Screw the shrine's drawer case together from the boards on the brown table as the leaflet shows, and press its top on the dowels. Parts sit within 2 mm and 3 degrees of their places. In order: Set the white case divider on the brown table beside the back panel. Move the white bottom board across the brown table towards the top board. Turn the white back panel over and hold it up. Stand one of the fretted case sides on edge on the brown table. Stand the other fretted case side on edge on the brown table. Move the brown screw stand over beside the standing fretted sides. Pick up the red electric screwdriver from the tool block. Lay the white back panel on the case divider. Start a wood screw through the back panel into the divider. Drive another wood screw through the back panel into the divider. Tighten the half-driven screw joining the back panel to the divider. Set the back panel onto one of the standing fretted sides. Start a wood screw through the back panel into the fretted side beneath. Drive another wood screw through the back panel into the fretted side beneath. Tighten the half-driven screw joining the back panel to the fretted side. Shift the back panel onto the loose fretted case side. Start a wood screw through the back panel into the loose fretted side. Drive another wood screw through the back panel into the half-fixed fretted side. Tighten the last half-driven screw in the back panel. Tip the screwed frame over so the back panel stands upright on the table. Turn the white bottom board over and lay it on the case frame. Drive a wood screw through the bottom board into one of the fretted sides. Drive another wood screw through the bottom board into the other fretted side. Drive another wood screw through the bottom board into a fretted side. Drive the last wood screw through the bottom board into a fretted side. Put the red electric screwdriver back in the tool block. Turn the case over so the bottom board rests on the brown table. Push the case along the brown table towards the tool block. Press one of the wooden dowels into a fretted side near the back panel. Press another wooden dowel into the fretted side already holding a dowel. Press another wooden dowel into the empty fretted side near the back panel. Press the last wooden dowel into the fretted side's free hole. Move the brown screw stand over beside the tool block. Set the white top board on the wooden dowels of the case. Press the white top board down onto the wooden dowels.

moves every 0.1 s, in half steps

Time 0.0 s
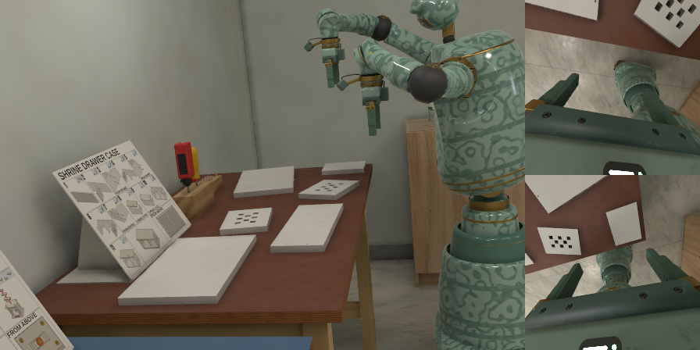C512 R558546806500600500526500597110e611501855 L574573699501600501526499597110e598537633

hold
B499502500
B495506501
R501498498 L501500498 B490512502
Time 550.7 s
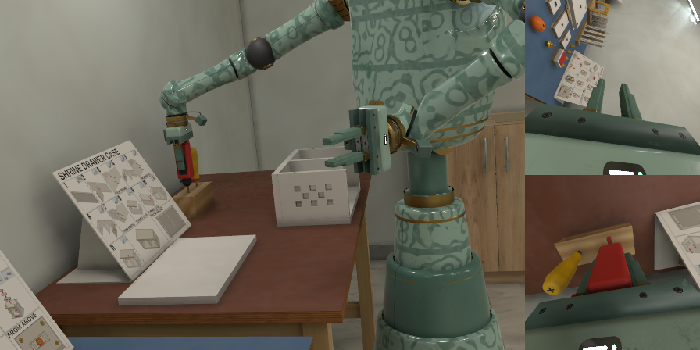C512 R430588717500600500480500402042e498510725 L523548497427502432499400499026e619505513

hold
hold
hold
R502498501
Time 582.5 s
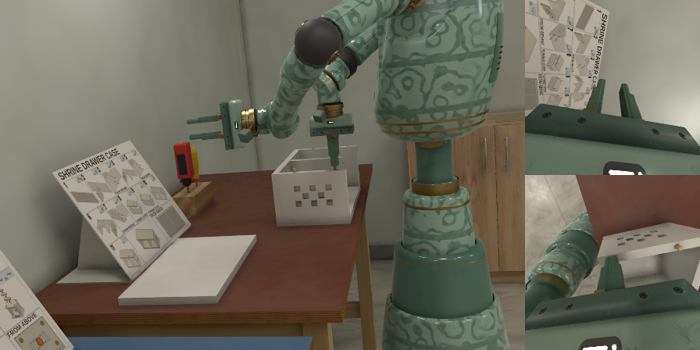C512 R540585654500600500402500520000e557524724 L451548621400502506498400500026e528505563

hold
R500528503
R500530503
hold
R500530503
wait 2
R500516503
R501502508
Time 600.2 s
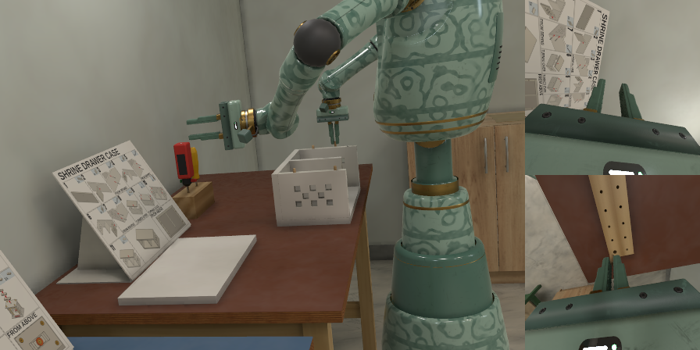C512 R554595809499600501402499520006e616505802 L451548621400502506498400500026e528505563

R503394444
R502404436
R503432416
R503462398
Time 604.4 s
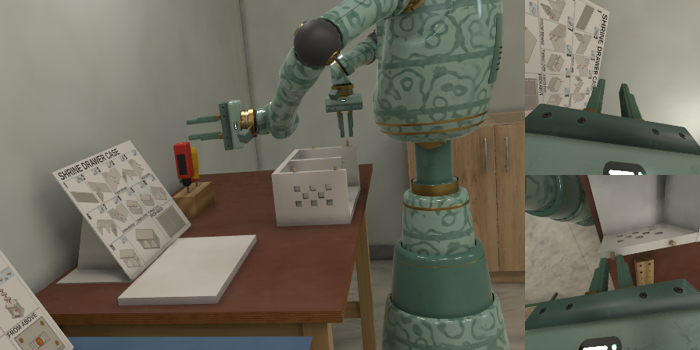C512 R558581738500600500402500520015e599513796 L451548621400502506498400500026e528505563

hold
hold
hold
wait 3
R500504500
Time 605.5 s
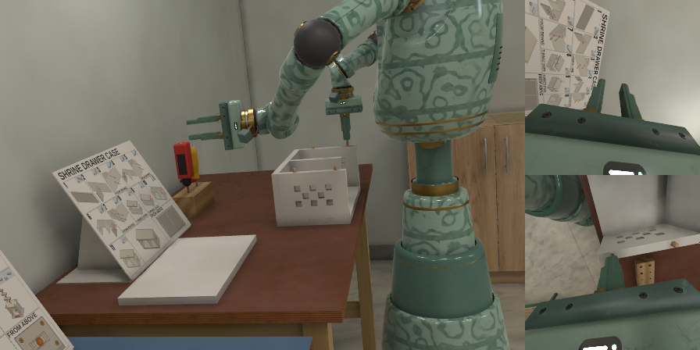C512 R558583738500600500402500520000e599514795 L451548621400502506498400500026e528505563

R503520500
R503524500
R503526500
hold
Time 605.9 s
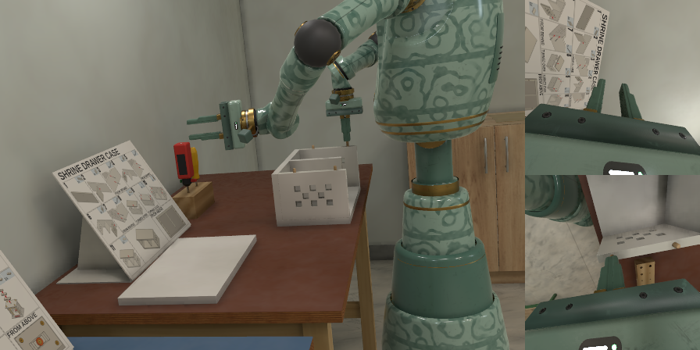C512 R558584738500600500402500520000e600515795 L451548621400502506498400500026e528505563

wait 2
R503520500
R503522500
R503524500
R503524500
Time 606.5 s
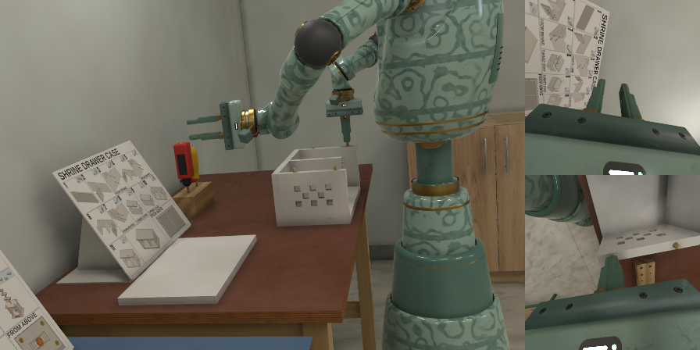C512 R558585738500600500402500520000e600515795 L451548621400502506498400500026e528505563

R503526500
hold
hold
hold
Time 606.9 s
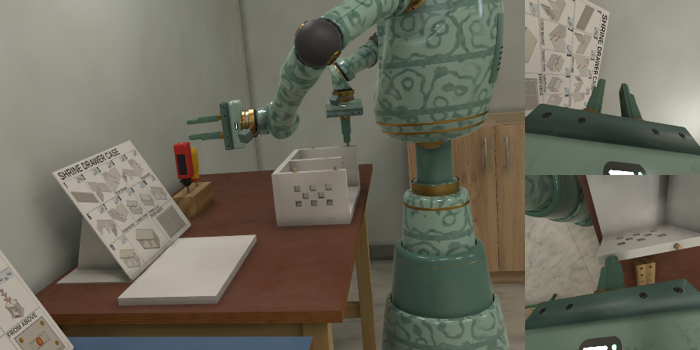C512 R558585738500600500402500520000e600515795 L451548621400502506498400500026e528505563

R502512501
R502498504500504500500
R498480512500516500500
R493464523500532500500
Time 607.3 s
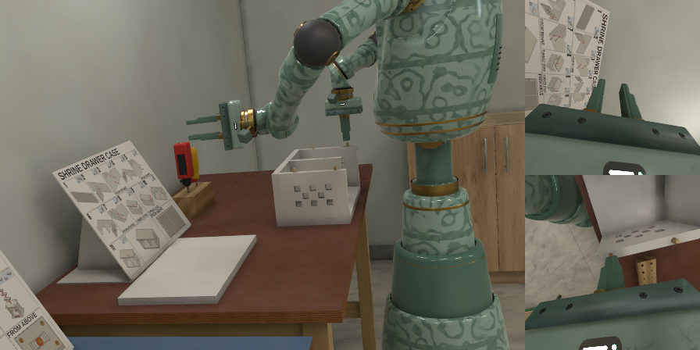C512 R557582739500600500404500528000e600514796 L451548621400502506498400500026e528505563

R489470538500554500500
R484486552500574500500
R482498561500586500500
R483500564502588501540
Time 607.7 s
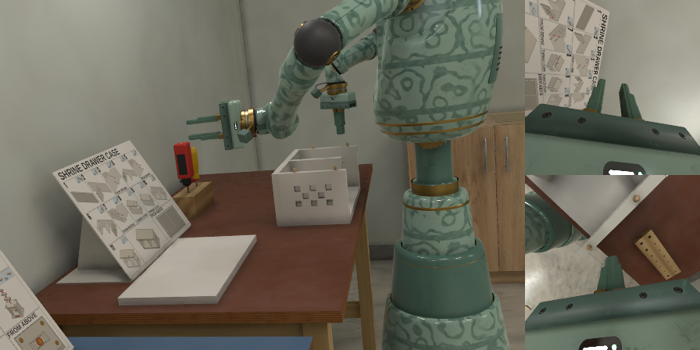C512 R554580751500600500433500574000e604509799 L451548621400502506498400500026e528505563

R482500561502588501540
R481500563500588500540
R481500563500588500540
R481500563502588501540
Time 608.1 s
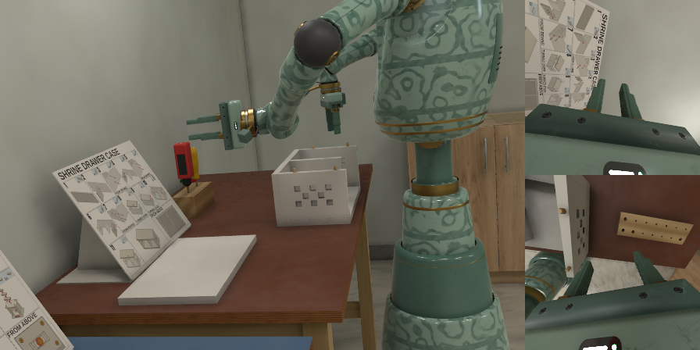C512 R550580762501600500483500599070e608506801 L451548621400502506498400500026e528505563

R482502561502588501516
R485508555502588501500
R487522546502588501500
R489538538502588501500
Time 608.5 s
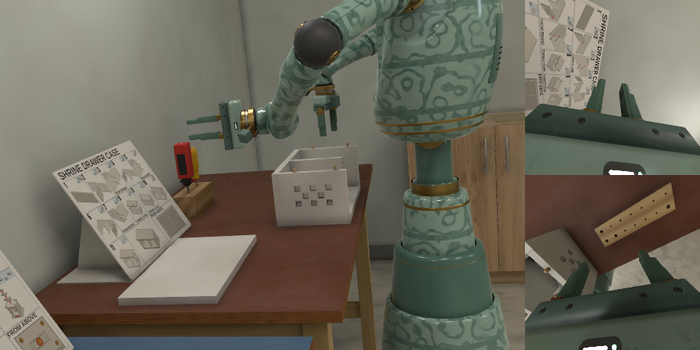C512 R546583775500600500554500584086e610505802 L451548621400502506498400500026e528505563

R491550532502588501500
R492556528502588501500
R494558526502588501500
R493558523502588501500
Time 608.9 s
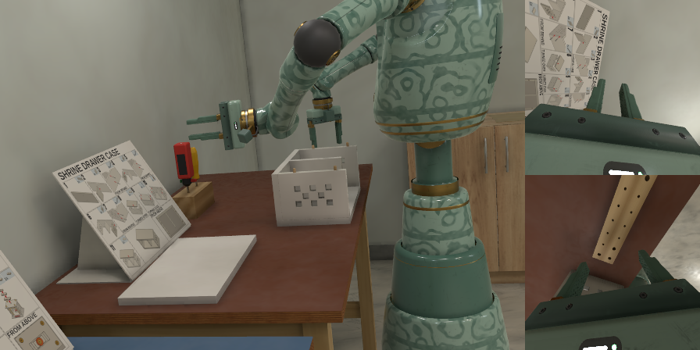C512 R545594780501600500591499541086e608510800 L451548621400502506498400500026e528505563

R495556525502586501500
R495552522500578503500
R496538517500558503500
R498524512502538501500
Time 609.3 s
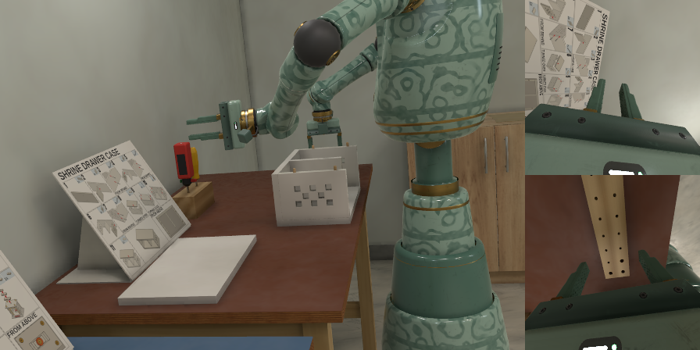C512 R543605785500600499599500484086e606515797 L451548621400502506498400500026e528505563

R499510504502518501500
R500504500
hold
hold
R505504507500500500500
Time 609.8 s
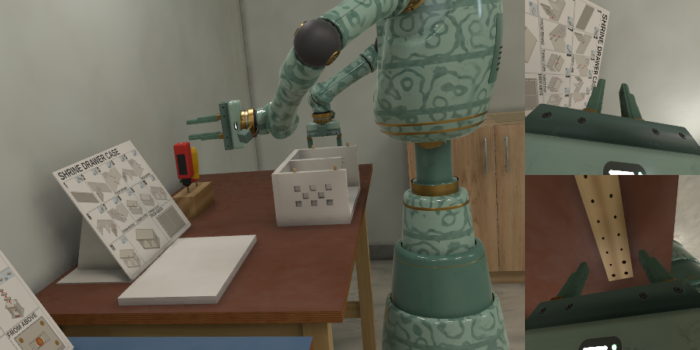C512 R543606785500600500598500479086e606516796 L451548621400502506498400500026e528505563

R508512515
R512524526
R515534531
R514546527
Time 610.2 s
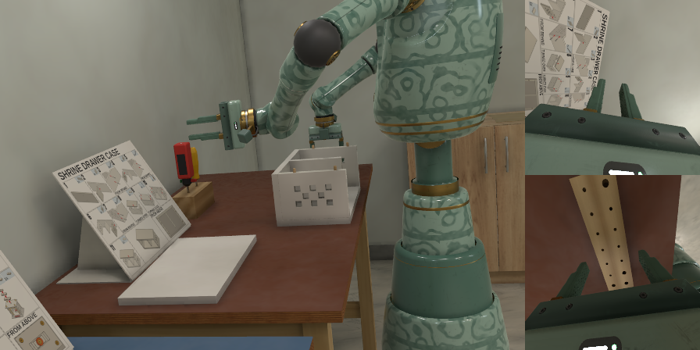C512 R545611790500600500598500479086e607517795 L451548621400502506498400500026e528505563

R510554516
R503548505
R502534501
R500516500
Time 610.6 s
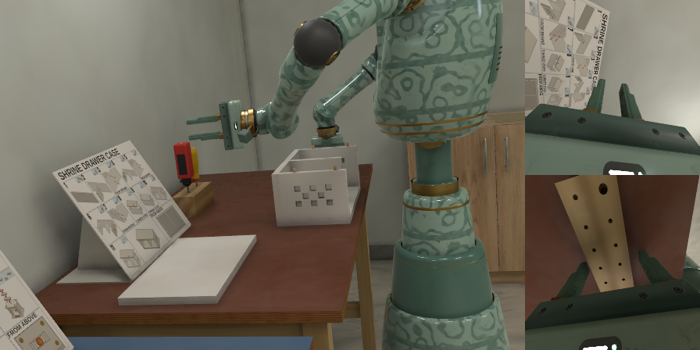C512 R546621792500600500598500479086e604522792 L451548621400502506498400500026e528505563

R500504500
hold
hold
R500500500500498500460
R500500500500498500460
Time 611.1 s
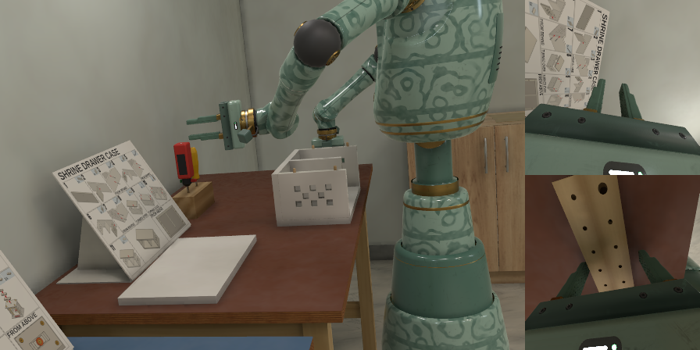C512 R546622792500600500598500479081e604523791 L451548621400502506498400500026e528505563

R500498500500500500460
R502498501500500500490
R502498501500500500490
R500498500500500500490
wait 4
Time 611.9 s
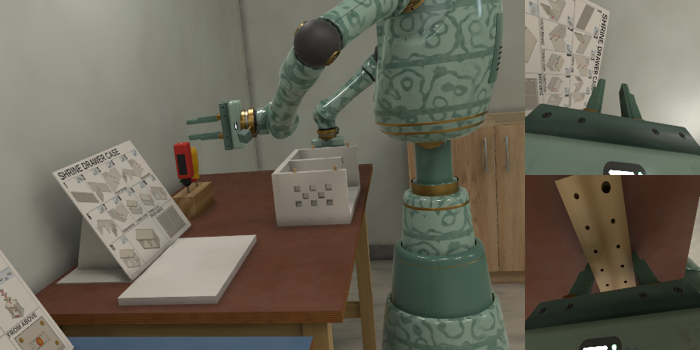C512 R546622793500600500598500479060e604523791 L451548621400502506498400500026e528505563

R500486500e499488507
R500472503500502500500e504478514
R496448515500508500500
R491426529500512500500
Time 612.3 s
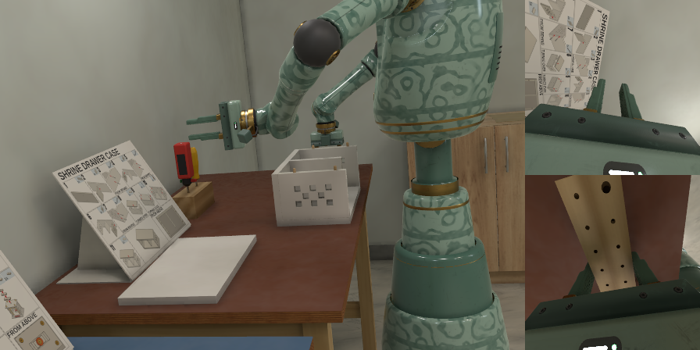C512 R546614794500600500597500476060e605519794 L451548621400502506498400500026e528505563

R481412550500520500500
R478410566500528500500
R476410574500532500500
R475408576500532500500
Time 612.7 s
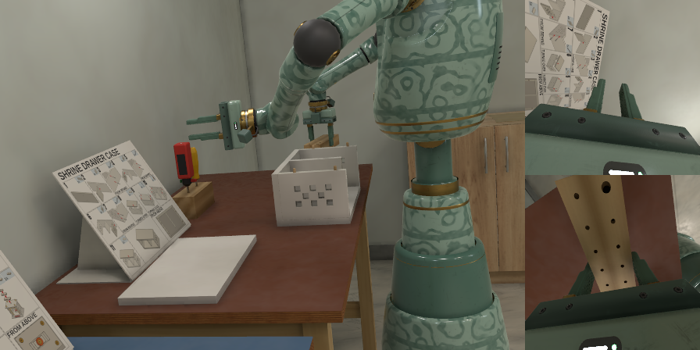C512 R541596808500600500590500457060e606510799 L451548621400502506498400500026e528505563

R474408577500532500500
R475408576501532498500
R475408576501532498500
R475408576502532501500
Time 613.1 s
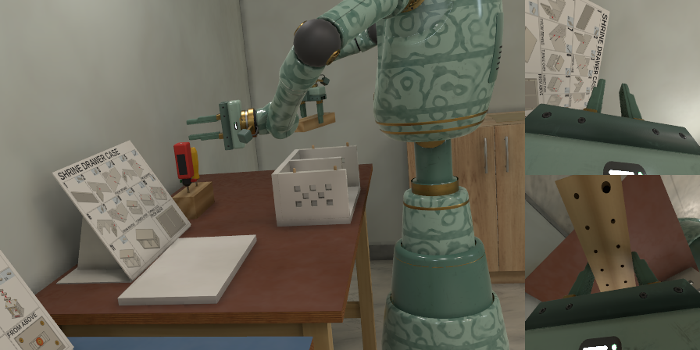C512 R536577825500600500578499437060e602503801 L451548621400502506498400500026e528505563

R475408576502532501500
R476410574502532501500
R475412573500532500500
R476418569501528498500
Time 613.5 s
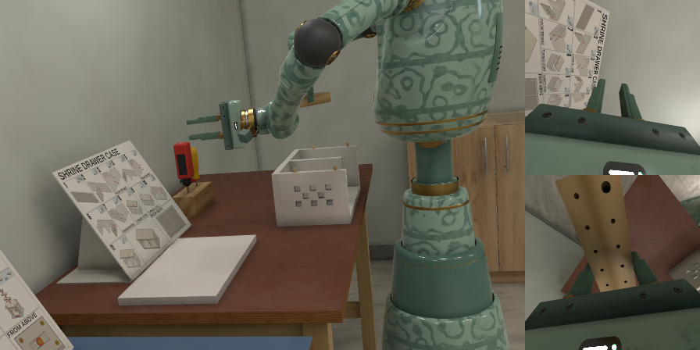C512 R531558841500600499561499421060e591496799 L451548621400502506498400500026e528505563

R481438550503520500500
R490458531503514500500
R497478516
hold
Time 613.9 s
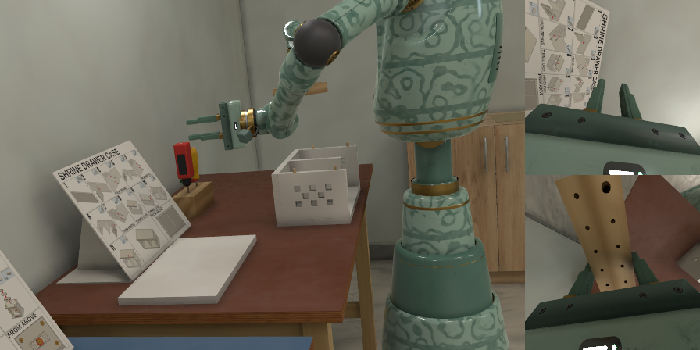C512 R528551847500600499554500416060e576489793 L451548621400502506498400500026e528505563

hold
hold
hold
B499497506
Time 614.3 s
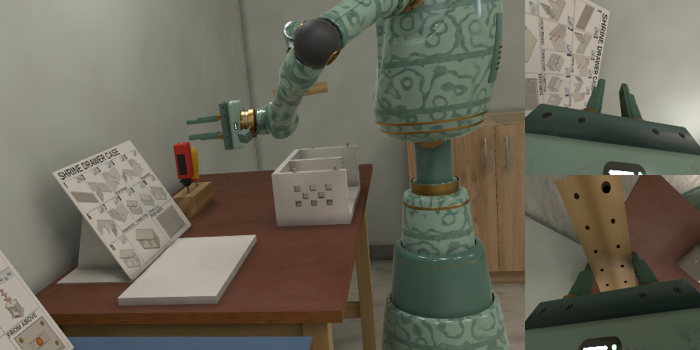C512 R528551847500600500554500416060e576489792 L451548621400502506498400500026e528505563

B498493516
B496488528
B494483538
B493479549
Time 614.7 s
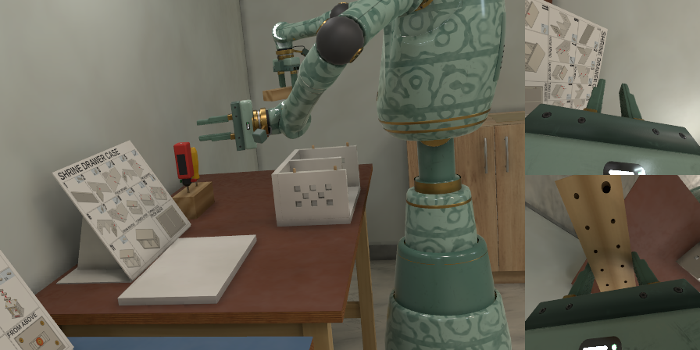C512 R516551844500600500561500421060e570489793 L460548612400502496498400500026e540505562

B493475558
B492471566
R500498500 B491468572
B490466577
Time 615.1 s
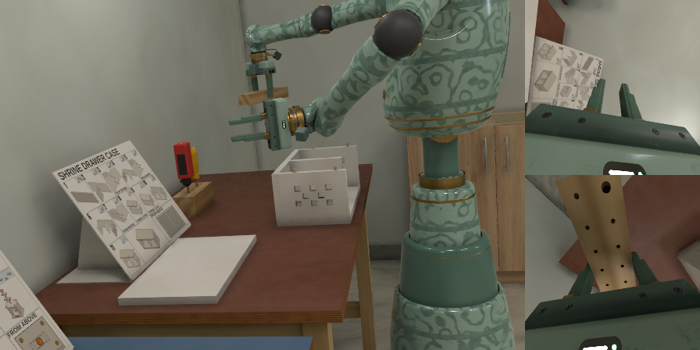C512 R490551833500600500576500435060e554489794 L481548594403502477498400500026e568505561

B490465580
B490465581
B490465580
B490466577
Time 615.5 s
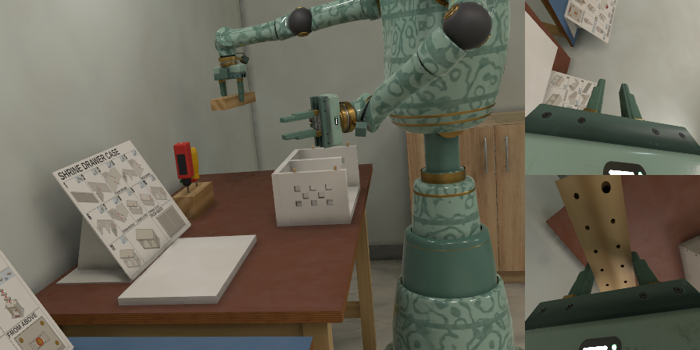C512 R464551814500600500589500455060e534489791 L511548580411502455498400499026e603505567

B491468573
B491471567
B492474559
B493478550
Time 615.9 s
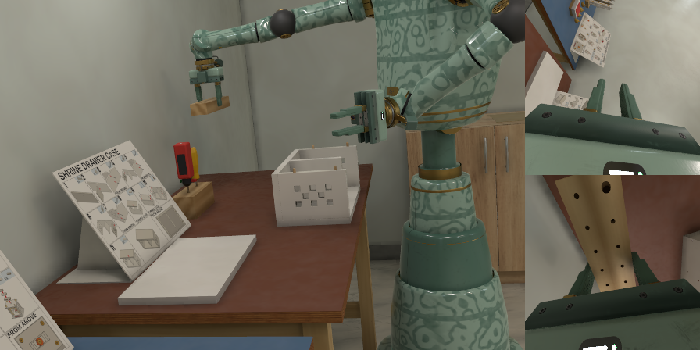C512 R446551794500600500596500472060e519489785 L536548574421502439499400499026e630505579

B495482540
B496487530
B497492518
hold
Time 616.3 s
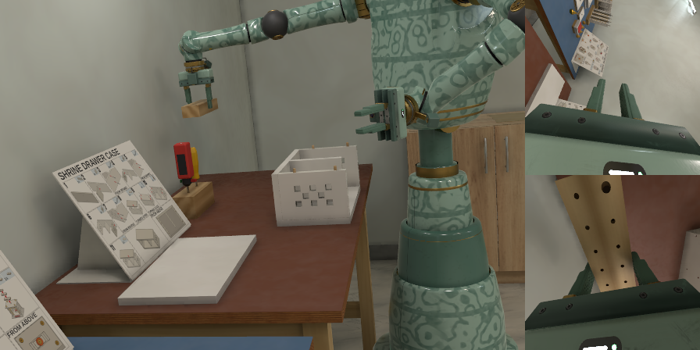C512 R440551786500600500598500480060e512489781 L547548572426502433499400499026e642505587

hold
hold
hold
hold
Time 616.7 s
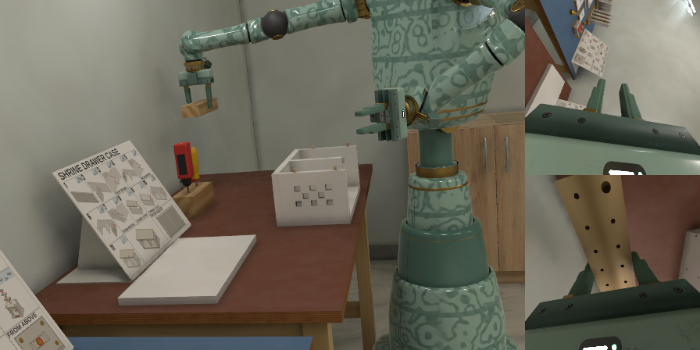C512 R440551786500600500598500480060e512489781 L547548572426502433499400499026e642505587

hold
hold
hold
R500500500 L500502500
R502510501e500516506 L502512501e506520502
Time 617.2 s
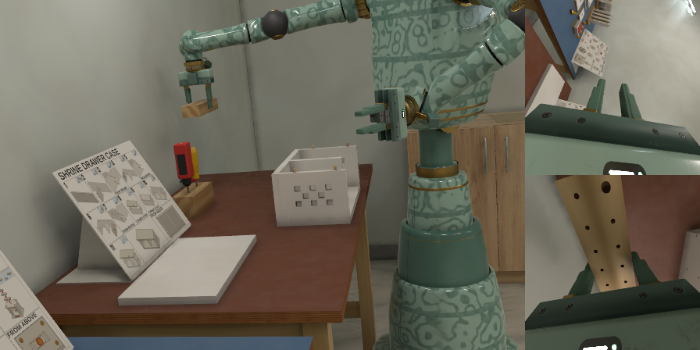C512 R440551786500600500598500479060e512489781 L546549572426502433499400499026e642505587

R503520500e503532515 L503522500e510536503
R502532501e501542514 L503534500e510544503
R500540500500500500500e499544507 L500540500e506548502
R500546500e499552507 L500550500e505554504
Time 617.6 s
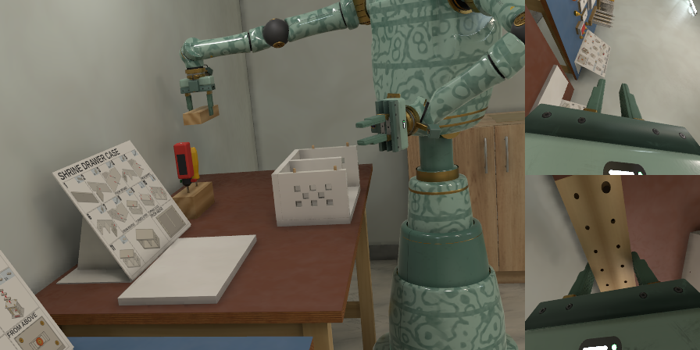C512 R440557786500600500598500480060e512497783 L547554572426502433498400499026e644514588

R500542500e500552513 L500544500e504550501
R500538500e500552516 L501538498e506546500
R501536498e500552516 L503536500e506546500
R503538500e500552513 L502540501e503546500
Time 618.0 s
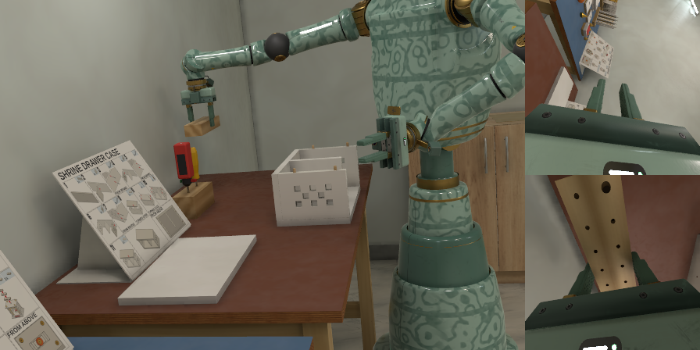C512 R440567786500600500598500479060e512508786 L547564572426502433498400499026e645524588

R502534501e500546513 L502536501e501540498
R500532500e498544512 L500534500e503540497
R501536498e499548510 L501538498e504544498
R503538500e499550510 L502542501e503544500
